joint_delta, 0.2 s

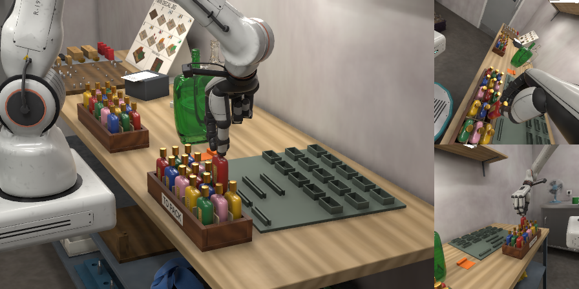R joints 22 6 126 23 73 -143, 455 -17 192, 0 1 -100, 26 97 1, 5, tips 22 54 177, 33 82 178, 8 79 178, -14 61 80, -31 59 72. Torso joints 538. Base. Camera -211 -1328 742, 42 84 -35, 89 -45 0

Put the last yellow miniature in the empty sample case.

R504530498508498460495t500510497i499495498m500495498r500500500l501500500 B500500500
